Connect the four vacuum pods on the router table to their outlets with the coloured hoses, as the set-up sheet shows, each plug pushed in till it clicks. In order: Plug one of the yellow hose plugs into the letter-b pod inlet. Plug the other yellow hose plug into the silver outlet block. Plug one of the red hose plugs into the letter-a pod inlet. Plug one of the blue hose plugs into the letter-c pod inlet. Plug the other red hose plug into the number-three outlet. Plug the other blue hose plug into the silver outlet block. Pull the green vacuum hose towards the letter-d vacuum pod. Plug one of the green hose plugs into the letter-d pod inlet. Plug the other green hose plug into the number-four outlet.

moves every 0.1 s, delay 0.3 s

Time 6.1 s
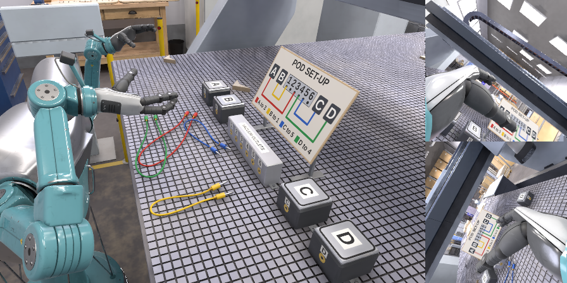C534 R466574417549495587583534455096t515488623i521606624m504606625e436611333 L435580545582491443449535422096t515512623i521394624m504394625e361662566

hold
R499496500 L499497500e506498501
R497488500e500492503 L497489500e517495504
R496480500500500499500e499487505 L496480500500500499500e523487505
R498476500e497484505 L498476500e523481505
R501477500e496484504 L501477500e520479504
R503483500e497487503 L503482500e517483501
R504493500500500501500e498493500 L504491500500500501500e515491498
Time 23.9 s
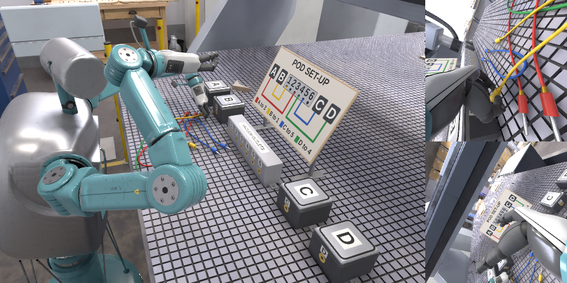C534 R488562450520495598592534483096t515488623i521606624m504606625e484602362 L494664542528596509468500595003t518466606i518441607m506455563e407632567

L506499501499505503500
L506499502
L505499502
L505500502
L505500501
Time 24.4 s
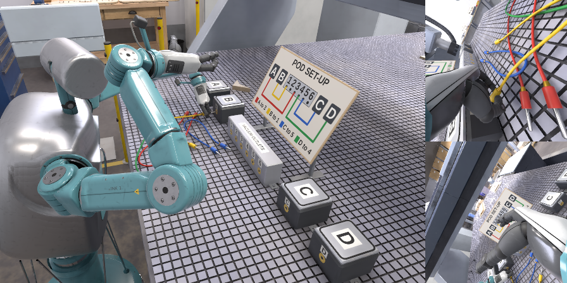C534 R488562450520495598592534483096t515488623i521606624m504606625e484602362 L495664543525597507474500597003t518466606i518441607m506455563e411632566

L505500501
L504500502
L503500502
hold
hold
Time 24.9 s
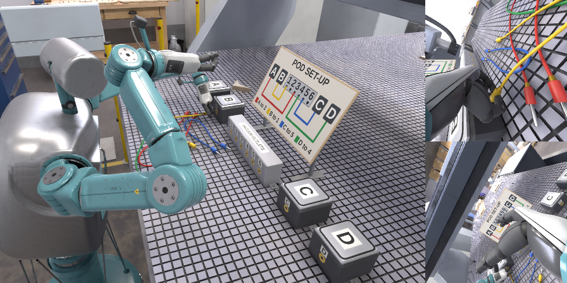C534 R488562450520495598592534483096t515488623i521606624m504606625e484602362 L498664544525597507474500597003t518466606i518441607m506455563e414631564

hold
L502500501501500497500
L503500501502500494500
L504500501502499492500
L504500502502499492500t501489495i502511494
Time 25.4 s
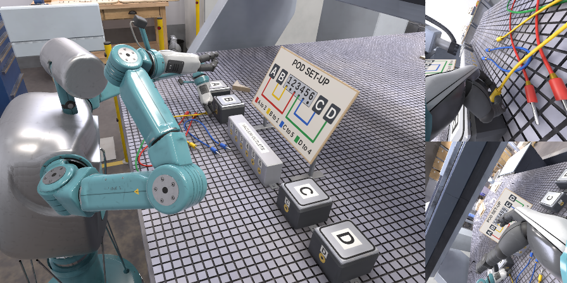C534 R488562450520495598592534483096t515488623i521606624m504606625e484602362 L498664544525597507474500597003t518466606i518441607m506455563e415631564

L504500502502500492500t501487494i503513493
L505500502502500493500t501485492i503514491
L505500503t502483491i504516490
L505500502500500498500t502481489i504518488
L505499502t502480489
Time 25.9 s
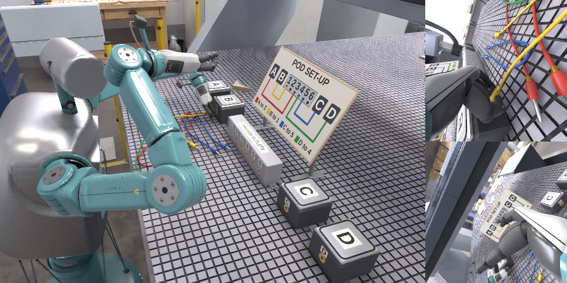C534 R488562450520495598592534483096t515488623i521606624m504606625e484602362 L500664544538592511474499597003t519466606i518442607m506455563e411633566

L506499503
L506499503t502481490
L507499503
L507499503
L508499504
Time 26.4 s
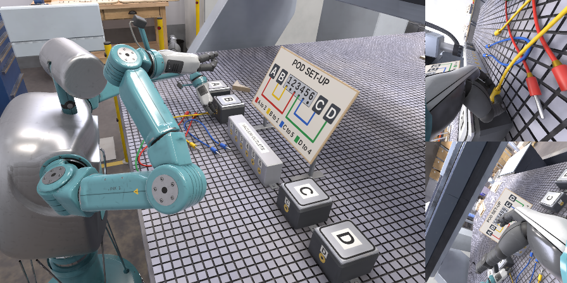C534 R488562450520495598592534483096t515488623i521606624m504606625e484602362 L502664545540591511474500597002t519465605i519442607m506455563e411633566

L507499503
L507499503
L508499504
L508499504
L508499503
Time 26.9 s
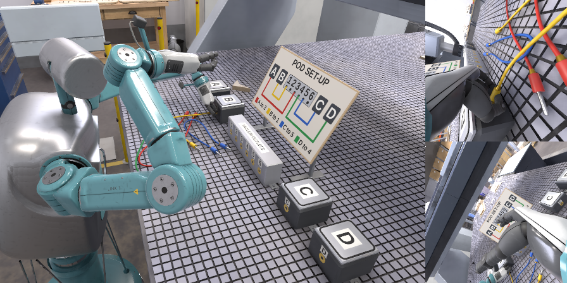C534 R488562450520495598592534483096t515488623i521606624m504606625e484602362 L503664546540591511474500597002t520465605i519442607m506455563e412633565

L508499504
L508499504
hold
hold
L507499503
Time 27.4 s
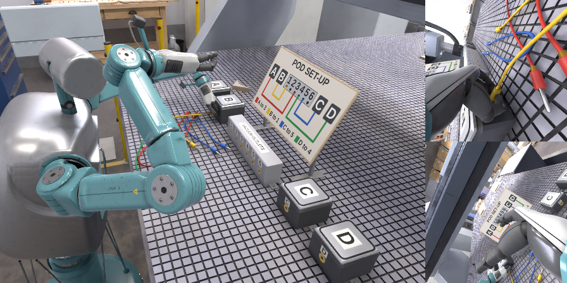C534 R488562450520495598593534483096t515488623i521606624m504606625e484602362 L504664546540591511474500597001t521465605i519442607m506455563e414633564

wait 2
L504499502
L501499501
L499499500
L497499499e496496503
hold
L498500499t501483490i504517489
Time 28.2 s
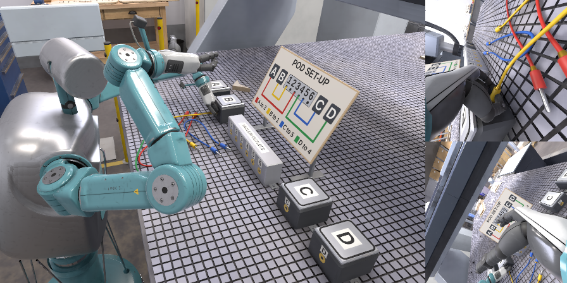C534 R488562450520495598592534483096t515488623i521606624m504606625e484602362 L504664546540591511474500597001t520465605i519442607m506455563e413633564

Lt501482490i504518489
Lt501481489i504519488
hold
hold
L499499499t501490495i502510495
Lt501500500i500501500
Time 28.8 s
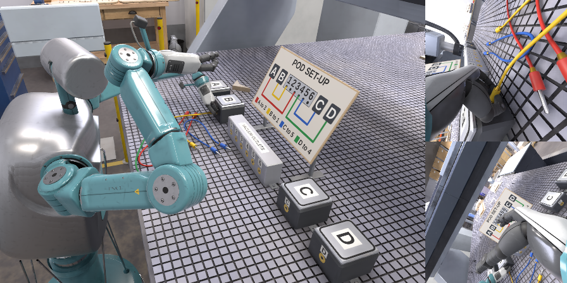C534 R488562450520495598592534483096t515488623i521606624m504606625e484602362 L504663546540591511474500596001t519465605i518441607m506455563e412633565

L499498499t500501500i500499500
Lt500501500
Lt500502500i500499499
L499497499t500503499i500498499
L498493499t499507500i499493499m500501504
L497487499t498508501m500502507
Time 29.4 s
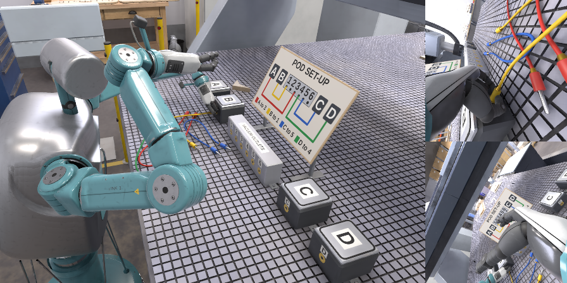C534 R488562450520495598592534483096t515488623i521606624m504606625e484602362 L504663546540591511474500596005t519467606i518439608m506455563e412632565

L494479499t498504500i499496500m500502507
L491473496500502500500t499500500m500500506
L488473487500509500500m500499504
L486476478500517499500m500499503
L486483467500522498500
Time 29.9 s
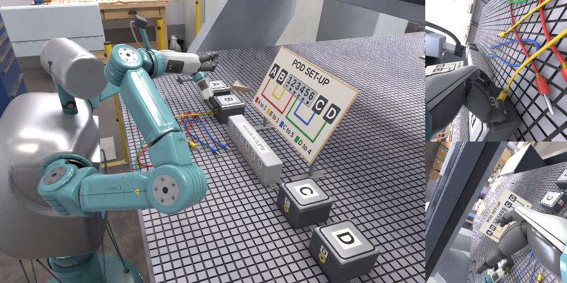C534 R488562450520495598592534483096t515488623i521606624m504606625e484602362 L502656545540591511474500597015t517475606i517432607m506458570e411630566

L486489460500524497500m500500501
L486495456500525498500e510500495
L487499456500525498500e513501493
L488502456499525498500e515503491
L488504456498526498500e517505489
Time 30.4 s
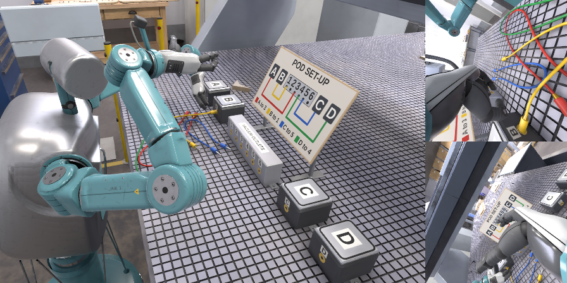C534 R488562450520495598592534483096t515488623i521606624m504606625e484602362 L494647529545589497508500600014t517474606i517432607m506457574e413628565

L489508456499526498500
L490511457499525498500
L490516459498525498500
L490520463498524498500
L493522473498520499500
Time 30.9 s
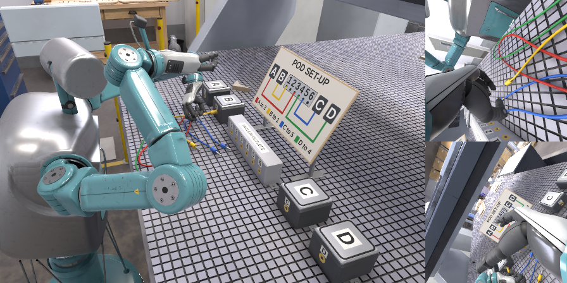C534 R488562450520495598592534483096t515488623i521606624m504606625e484602362 L488649506542587475551499586014t517474606i517432607m506457574e421630560

L497519485499515500500
L499512494
L500505499500502500500
hold
hold
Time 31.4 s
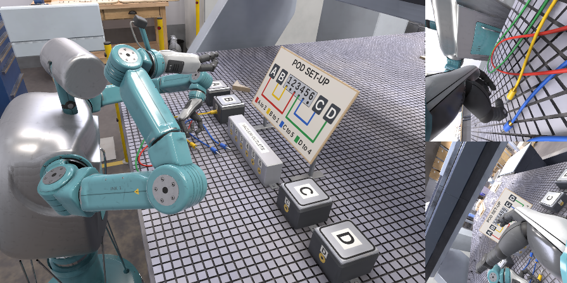C534 R488562450520495598592534483096t515488623i521606624m504606625e484602362 L484658491532586460578500563014t517474606i517432607m506457574e429636552

L500500500
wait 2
L499505500501500498500
L498510499502501496500e495501505
L499513499503501495500
L499513499503501496500
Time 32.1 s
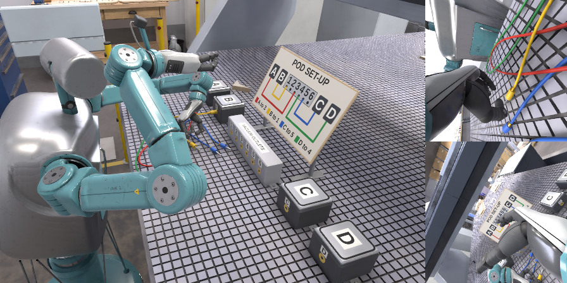C534 R488562450520495598592534483096t515488623i521606624m504606625e484602362 L484659491533585460578500562014t517474606i517432607m506457574e430637552

L499514500
L500513500
L500510500
L500507500
L500504500
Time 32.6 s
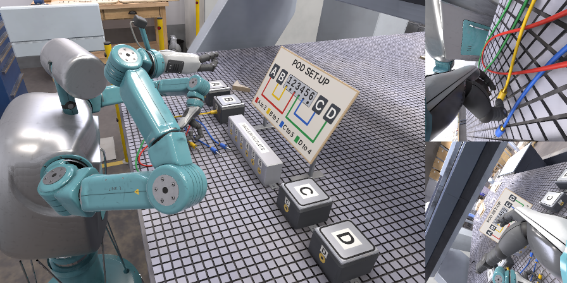C534 R488562450520495598592534483096t515488623i521606624m504606625e484602362 L483666491537585462579492561014t517474606i517432607m506457574e428639553

hold
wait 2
Lt500495500i500505500
L500501500
L500500500i500505500
Li501505500
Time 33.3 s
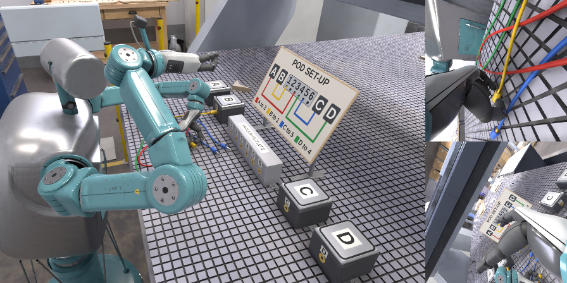C534 R488562450520495598592534483096t515488623i521606624m504606625e484602362 L483668490537585462579493561014t517474606i517432607m506457574e427641553

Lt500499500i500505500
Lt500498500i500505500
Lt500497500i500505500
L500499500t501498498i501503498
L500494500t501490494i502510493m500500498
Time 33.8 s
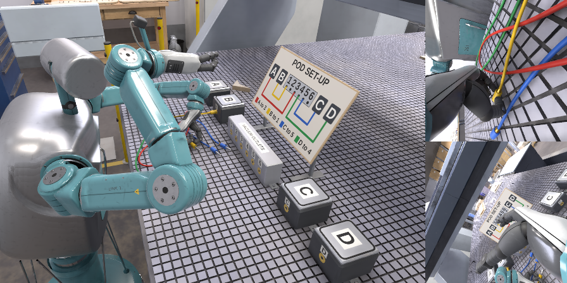C534 R488562450520495598592534483096t515488623i521606624m504606625e484602362 L483668490537585462579493561005t517469606i518440608m506457574e427641553

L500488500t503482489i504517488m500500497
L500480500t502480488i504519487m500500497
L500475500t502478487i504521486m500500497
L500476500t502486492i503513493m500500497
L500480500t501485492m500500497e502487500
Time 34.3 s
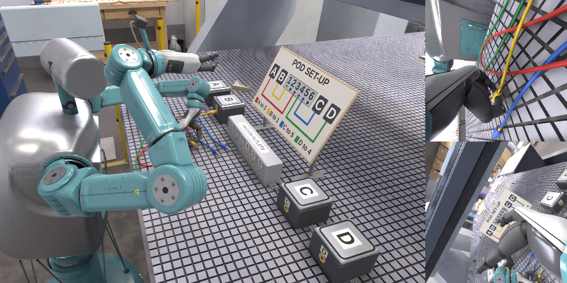C534 R488562450520495598592534483096t515488623i521606624m504606625e484602362 L483666490537585462579493561004t518468606i518441608m506457572e428640553

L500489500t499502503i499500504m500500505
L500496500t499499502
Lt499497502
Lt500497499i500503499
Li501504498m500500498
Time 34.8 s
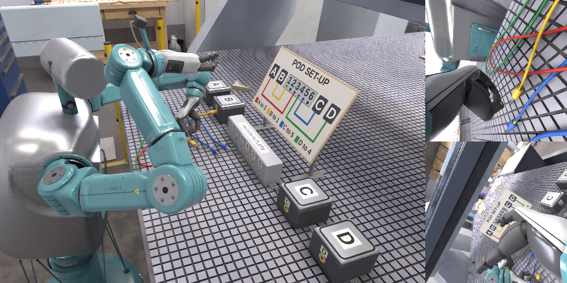C534 R488562450520495598592534483096t515488623i521606624m504606625e484602362 L483655491537585462579492561000t518460605i520449606m506457569e429634553

L500503501t500501499i500500499
L500507503500499500500t500507500i499491499m500499500
L500511505t500512501i498485500m500500502
L500512505500499500500t500512500i498486500m500500502
L500512504500499500500
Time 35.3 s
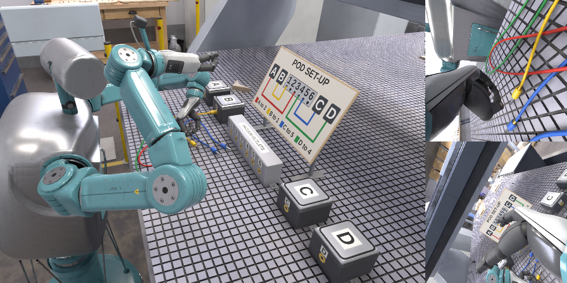C534 R488562450520495598592534483096t515488623i521606624m504606625e484602362 L483656491537585462579493561000t517461606i519448608m506457572e429634553

L500511503500499500500
L500511502500499500500
L500511502500499500500
L500511501
L500512500
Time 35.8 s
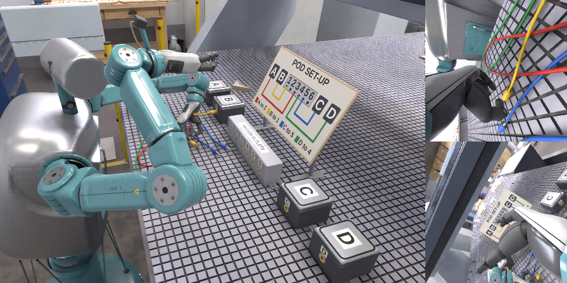C534 R488562450520495598592534483096t515488623i521606624m504606625e484602362 L483662493538585463577493563014t517474606i517433608m506457574e427637554

L501510500
L501507500
L500504500
hold
hold
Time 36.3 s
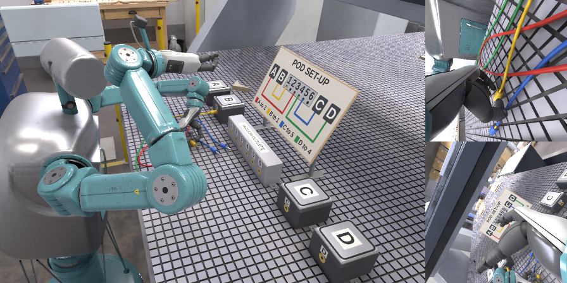C534 R488562450520495598592534483096t515488623i521606624m504606625e484602362 L484668493538585463577493563014t517474606i517432608m506457574e426640554

hold
Lt500495500i500505500
L500501500
Li500505500
L500500500i500505500
Lt500499500i501505500
L500500500t500498500i501505500
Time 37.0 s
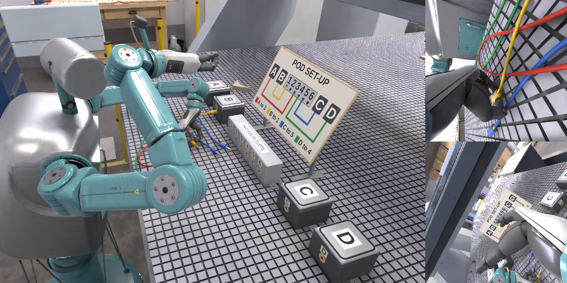C534 R488562450520495598592534483096t515488623i521606624m504606625e484602362 L484669493538585463577493563009t517470606i518436608m506457574e426641554

L500500500i500501500
L500499500t501494497i501507496m500500499
L500494500t502486492i503514491m500500497
L500487500t502480488i504519486
L500480500m500500497e502487501
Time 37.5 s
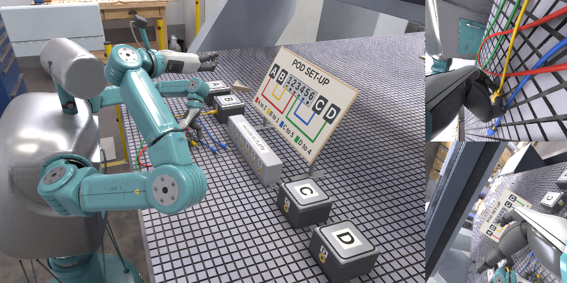C534 R488562450520495598592534483096t515488623i521606624m504606625e484602362 L484669493538585463577493563004t517468607i518441608m506457574e426641554

L500475500t502479487i505521486m500500497
L500475500m500500497
L500480500m500500497
L500488500
Lm500500497
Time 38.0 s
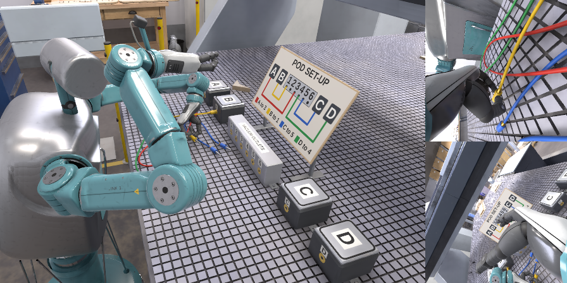C534 R488562450520495598592534483096t515488623i521606624m504606625e484602362 L483661493538585463577493563003t518467606i519441608m506457570e427636554

hold
Lt502479486m500500497
hold
hold
L505499501500493500500m500499499
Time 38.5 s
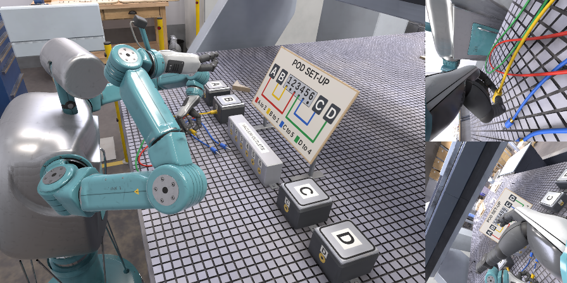C534 R488562450520495598592534483096t515488623i521606624m504606625e484602362 L483655493538585463577493563003t518467607i518441609m507456565e428634554

L510497502500486501500
L515497503499480501500
L518498504499476501500
L519501505498474501500
L519503505498473501500e492498507
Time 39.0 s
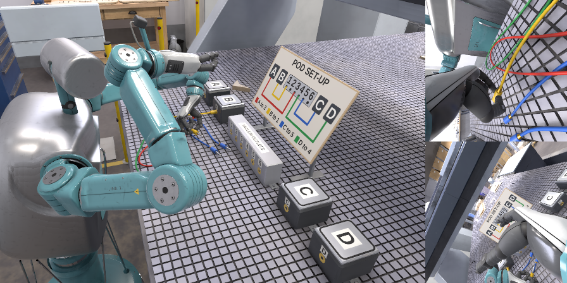C534 R488562450520495598592534483096t515488623i521606624m504606625e484602362 L485655494541585467571493570004t519467607i518441609m507456563e427634555

L519505505498473501500e492497507
L519505505499474500500
L518507504498474500500
L517508505498474500500
L516510505498474500500
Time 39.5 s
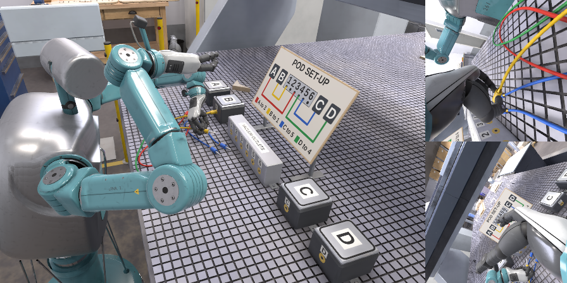C534 R488562450520495598592534483096t515488623i521606624m504606625e484602362 L496656497550586487532496595004t519467607i518441609m507456563e424633557

L516509504498475499500
L512508503499480499500
L508506503499486500500
L504503501499493500500
L501501500
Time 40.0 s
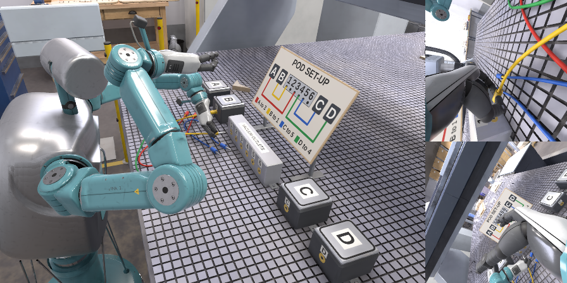C534 R488562450520495598592534483096t515488623i521606624m504606625e484602362 L505660500551586508485499599004t519467607i518441609m507456563e422634559

hold
hold
hold
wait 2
L502500501501498500500
L505500502501497499500
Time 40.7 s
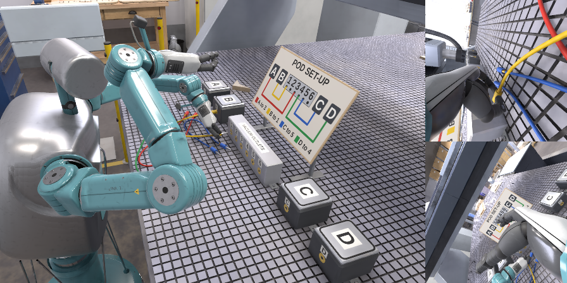C534 R488562450520495598592534483096t515488623i521606624m504606625e484602362 L507662501550586513473501596004t519467607i518441609m507456563e422634559

L506500502501498499500
L506500502
L506500502
L506500502
L505500502
L505500502
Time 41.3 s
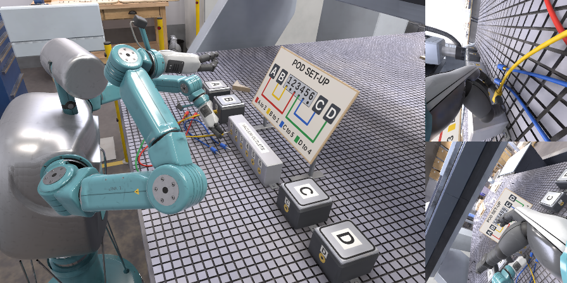C534 R488562450520495598592534483096t515488623i521606624m504606625e484602362 L509662502550585516470500596004t519467607i518441609m507456563e423634558

L504500502
L503500502
hold
hold
hold
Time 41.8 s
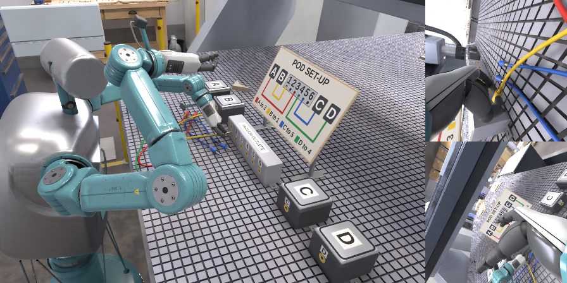C534 R488562450520495598592534483096t515488623i521606624m504606625e484602362 L512662502550585516470500596004t518467607i518441609m507456563e425634557

L502500501
L504500502e502496499
L505500503
L505500503
L505500503
L506500503
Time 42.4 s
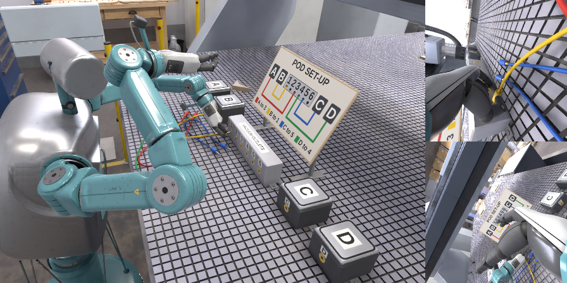C534 R488562450520495598592534483096t515488623i521606624m504606625e484602362 L513662503550585516471499596004t518467607i518441609m507456563e425633556

L506500503
L506500503
L506500504t501479486i505521485m500499500
L506501504
L507501504
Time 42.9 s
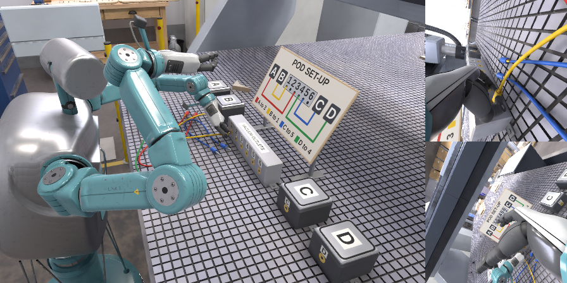C534 R488562450520495598592534483096t515488623i521606624m504606625e484602362 L514662503550585516471500596004t518467607i518441609m507456563e426633556

L508501504
L508501505
L508501505
L508501505
L508501505
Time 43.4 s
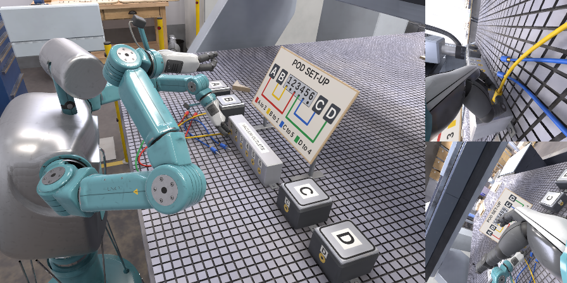C534 R488562450520495598593534483096t515488623i521606624m504606625e484602362 L516662503550585516471500596004t519467607i518441608m507455563e427633555

L508501505
L508501505
L509501505
L510501505
hold
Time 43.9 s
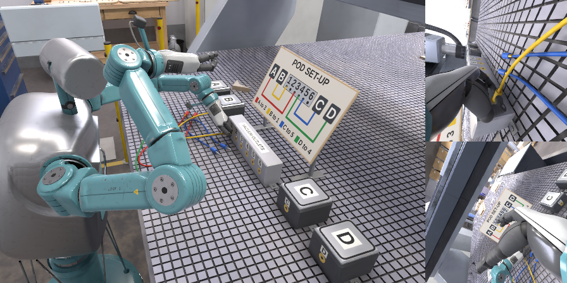C534 R488562450520495598592534483096t515488623i521606624m504606625e484602362 L517662504550585515471500596004t519467607i518441608m507455563e428633554

hold
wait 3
L505502504
L501502503
L498502502
L496502501
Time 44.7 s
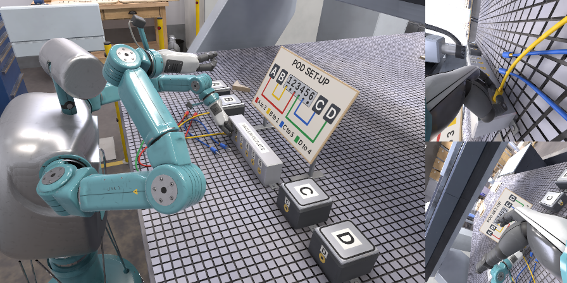C534 R488562450520495598593534483096t515488623i521606624m504606625e484602362 L518661504550585515471500596004t521467607i518441608m507455563e429633553

L496502500
hold
Lt502479487
hold
hold
